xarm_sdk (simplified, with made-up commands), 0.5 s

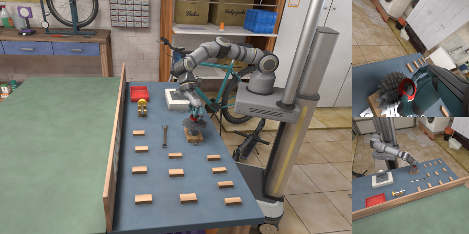R 328 452 894, 0 0 -100, -67 75 0, 22, tips 15 16 91, 15 64 92, 5 38 53. Base. Camera 181 1317 1377, 22 -85 -48, -96 -28 6
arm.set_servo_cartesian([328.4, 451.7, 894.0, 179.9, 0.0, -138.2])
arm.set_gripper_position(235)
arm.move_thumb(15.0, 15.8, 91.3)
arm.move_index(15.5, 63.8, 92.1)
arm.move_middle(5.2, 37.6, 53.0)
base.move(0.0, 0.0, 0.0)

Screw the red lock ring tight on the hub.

arm.set_servo_cartesian([325.3, 451.1, 902.9, 179.9, -0.2, -139.8])
arm.set_gripper_position(296)
arm.move_thumb(13.6, 11.2, 91.6)
arm.move_index(15.3, 67.6, 92.4)
arm.move_middle(5.2, 37.6, 52.9)
base.move(-0.1, 0.1, 0.0)
